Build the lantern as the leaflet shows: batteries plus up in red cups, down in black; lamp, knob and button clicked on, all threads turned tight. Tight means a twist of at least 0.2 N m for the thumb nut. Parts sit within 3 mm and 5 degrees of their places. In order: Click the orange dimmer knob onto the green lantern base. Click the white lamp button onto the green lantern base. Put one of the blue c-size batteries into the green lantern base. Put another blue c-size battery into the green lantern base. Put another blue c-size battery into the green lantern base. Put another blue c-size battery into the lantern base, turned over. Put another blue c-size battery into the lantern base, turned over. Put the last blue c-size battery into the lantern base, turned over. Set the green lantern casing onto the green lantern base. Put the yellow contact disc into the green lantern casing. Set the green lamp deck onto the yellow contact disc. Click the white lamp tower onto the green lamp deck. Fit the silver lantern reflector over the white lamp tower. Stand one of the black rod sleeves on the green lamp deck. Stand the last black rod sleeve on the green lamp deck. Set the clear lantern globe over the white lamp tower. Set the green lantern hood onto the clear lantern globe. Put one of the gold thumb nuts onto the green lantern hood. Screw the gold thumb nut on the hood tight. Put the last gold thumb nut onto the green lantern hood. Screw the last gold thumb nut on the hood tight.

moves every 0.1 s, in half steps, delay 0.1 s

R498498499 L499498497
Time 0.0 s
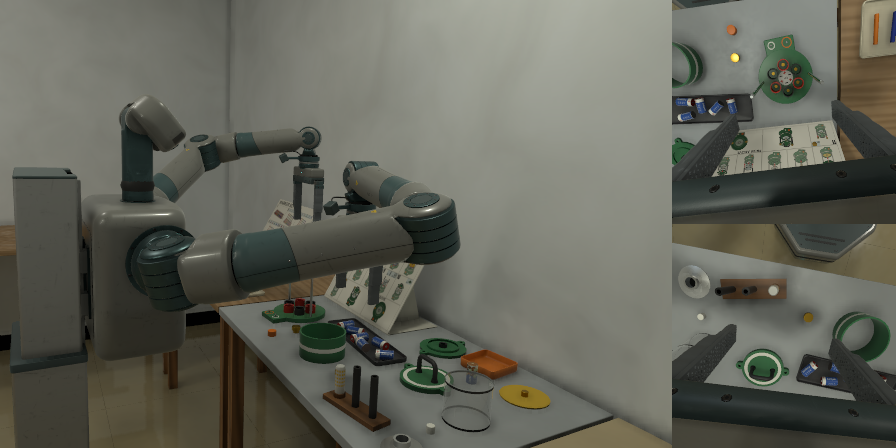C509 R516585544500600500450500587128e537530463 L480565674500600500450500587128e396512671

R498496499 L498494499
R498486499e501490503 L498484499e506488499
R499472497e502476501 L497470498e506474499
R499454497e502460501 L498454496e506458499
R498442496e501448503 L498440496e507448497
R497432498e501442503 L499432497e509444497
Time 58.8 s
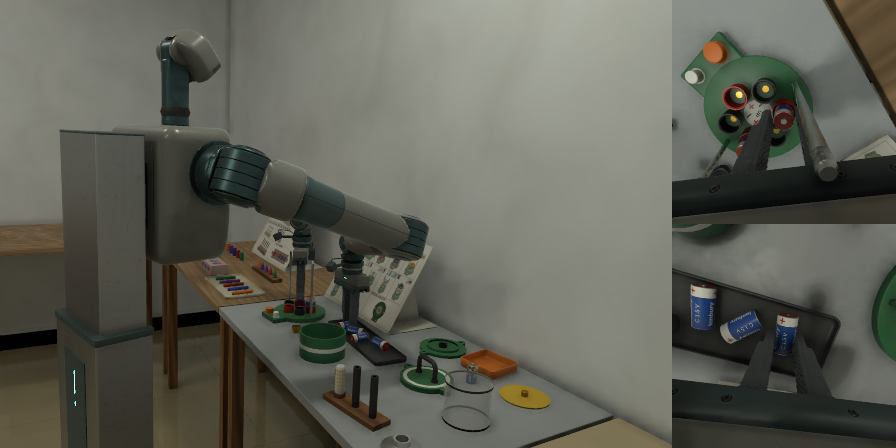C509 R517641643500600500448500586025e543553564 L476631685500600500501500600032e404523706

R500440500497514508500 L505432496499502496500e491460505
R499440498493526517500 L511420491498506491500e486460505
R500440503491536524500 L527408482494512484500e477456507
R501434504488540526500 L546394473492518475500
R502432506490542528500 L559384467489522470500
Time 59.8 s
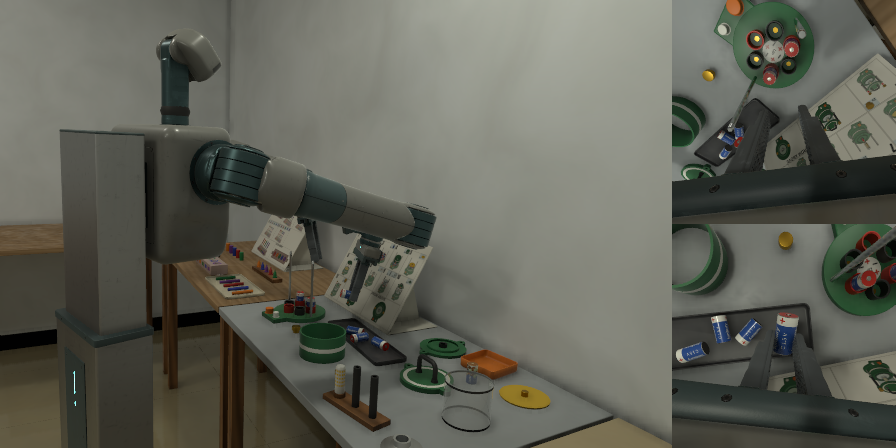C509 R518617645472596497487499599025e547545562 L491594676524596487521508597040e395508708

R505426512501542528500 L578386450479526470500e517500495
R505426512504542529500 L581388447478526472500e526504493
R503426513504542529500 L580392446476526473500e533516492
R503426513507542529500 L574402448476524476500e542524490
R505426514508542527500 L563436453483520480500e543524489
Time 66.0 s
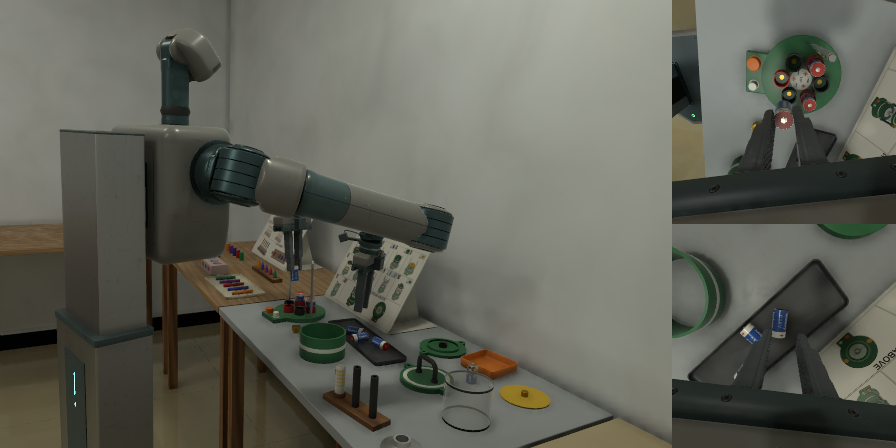C509 R524623629494600503543500590034e553544546 L471606667506599490567504574025e393511709

R501544492 L487588506519512510500
R500526494 L494572500
L499548498
hold
L497508500
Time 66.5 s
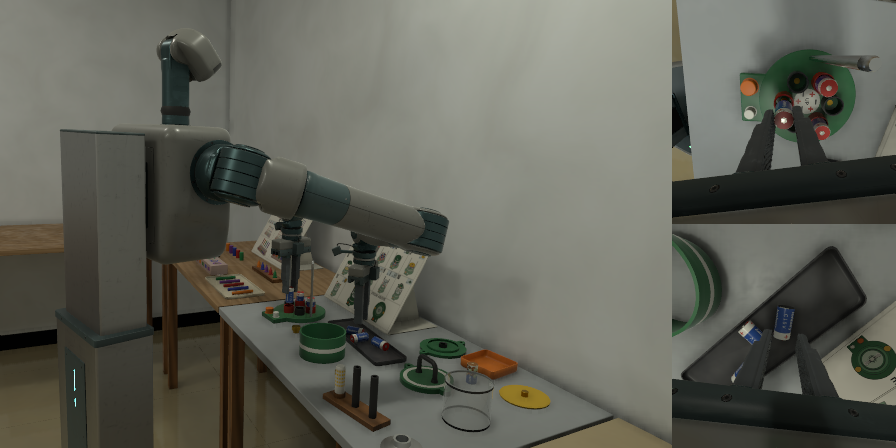C509 R525630628500600500541500591034e551547549 L469623668500600499572500569025e401519707

hold
hold
hold
L499498498501500502500
hold
R499502498 L499500498
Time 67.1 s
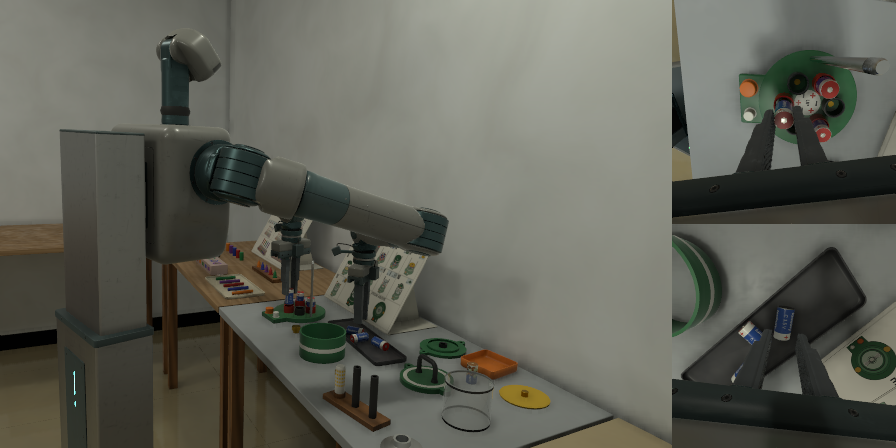C509 R525630628500600500541500591034e551547549 L468624669500600500572500569025e401520707

R499506498 L499504498
R499510498 L499508498
R499512498 L499510498
R499512498 L499510498
R497512497 L499510498
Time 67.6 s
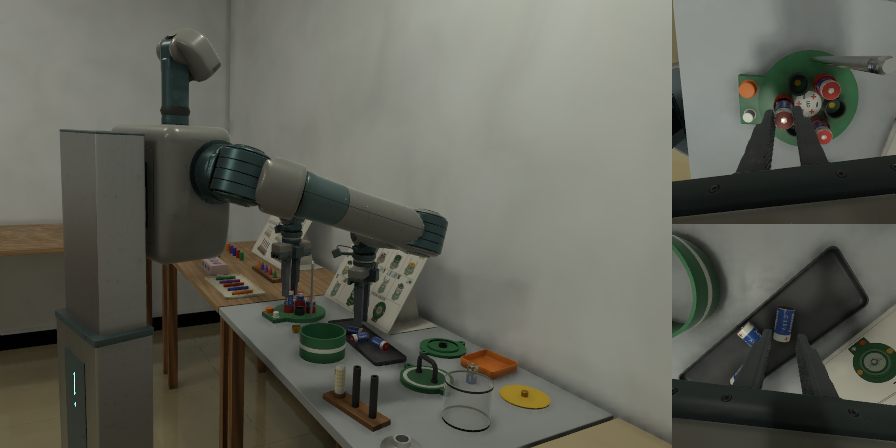C509 R525632628500600500541500591034e551548549 L468625669499600500572501569025e402521707

R499512498 L499512498
R499498498 L499498498
hold
hold
hold
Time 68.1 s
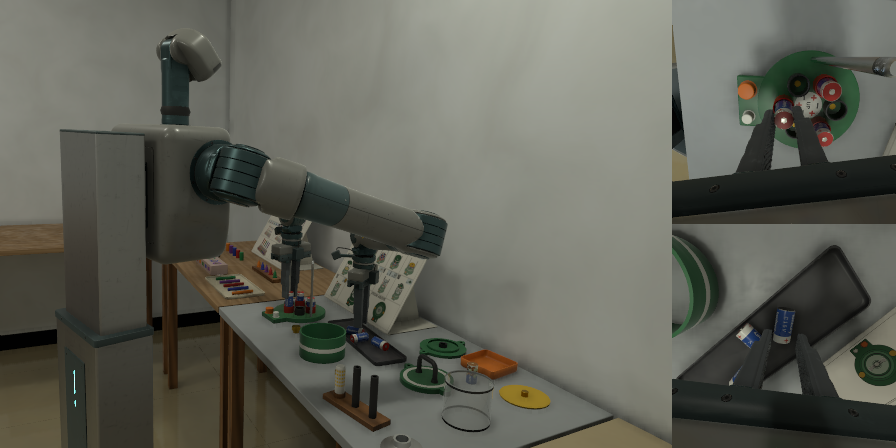C509 R525633628500600500541500591034e551548549 L468626669499600500572501569025e402522707

R499496498
hold
hold
L499500498
L499502498
L499504498
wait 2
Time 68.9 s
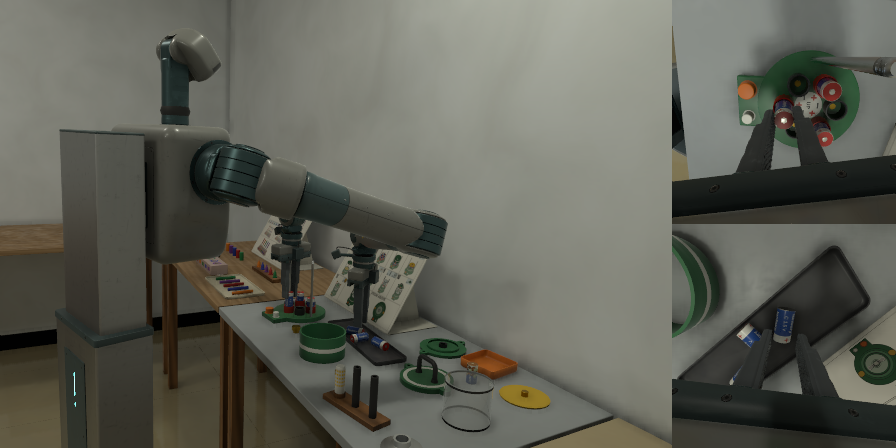C509 R525633628500600500541500591034e551548549 L468626669499600500572500569025e402522707

hold
hold
L500502497
L500506497501500502500
L500510497
L499510498
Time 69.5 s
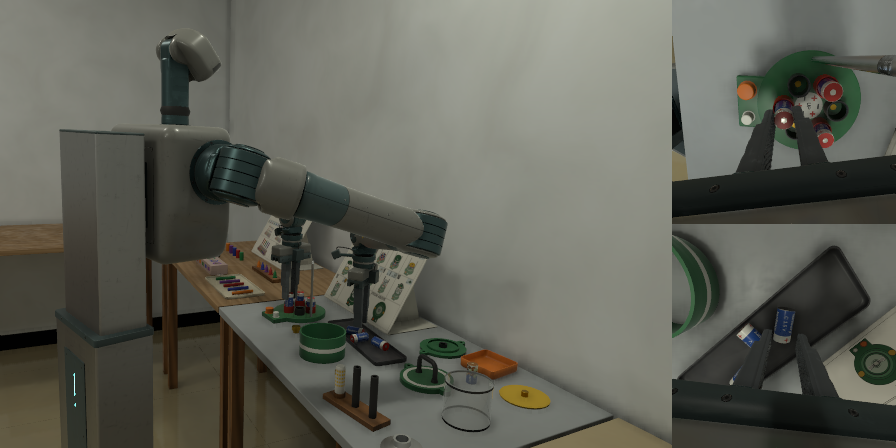C509 R525633628500600500541500591034e551548549 L468627669499600500572501569025e403523707

L499512498
L499512498
L499512498500498500500
L499510498
L500508497
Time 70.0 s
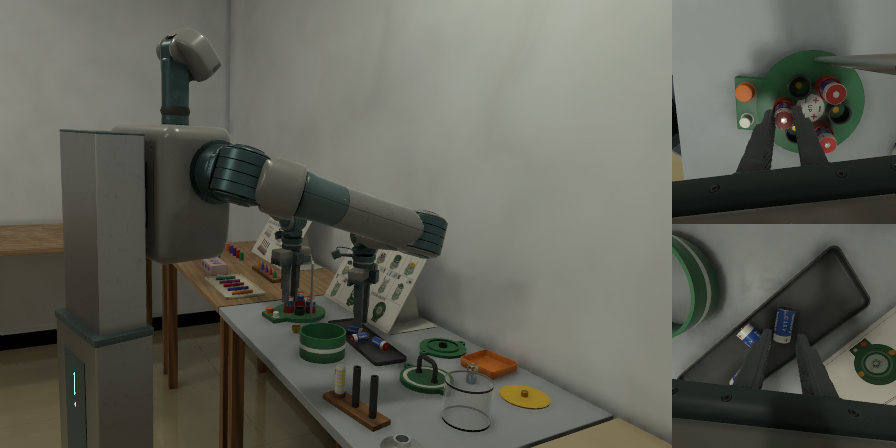C509 R525633628500600500541500591034e551548549 L468630669498600500572501570025e403525706

hold
L499498498
hold
hold
hold
